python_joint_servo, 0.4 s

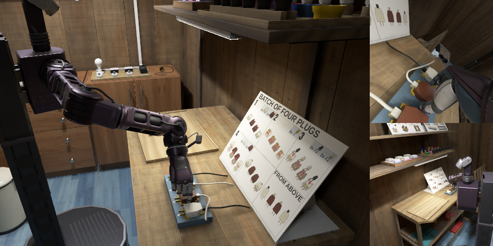R joints 81 96 -105 86 55 -77 113, 273 -641 46, 1 0 -100, -36 -93 0, 28, tips 12 11 105, 12 68 105, 6 37 60, -9 35 52, -19 33 47. Torso joints 624. Base. Camera -85 -1191 587, 49 76 -42, 83 -55 -2
arm.servo_j([1.415, 1.678, -1.828, 1.509, 0.960, -1.345, 1.972])
arm.gripper.move(0.028)
arm.move_thumb(0.012, 0.011, 0.105)
arm.move_index(0.012, 0.068, 0.105)
arm.move_middle(0.006, 0.037, 0.060)
arm.move_ring(-0.009, 0.035, 0.052)
arm.move_little(-0.019, 0.033, 0.047)
torso.move(0.624)
base.move(0.000, 0.000, 0.000)

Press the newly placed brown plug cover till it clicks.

arm.servo_j([1.430, 1.696, -1.791, 1.528, 0.957, -1.388, 1.944])
arm.move_thumb(0.012, 0.012, 0.105)
arm.move_index(0.012, 0.067, 0.105)
arm.move_middle(0.006, 0.037, 0.061)
arm.move_ring(-0.009, 0.035, 0.054)
arm.move_little(-0.018, 0.034, 0.049)
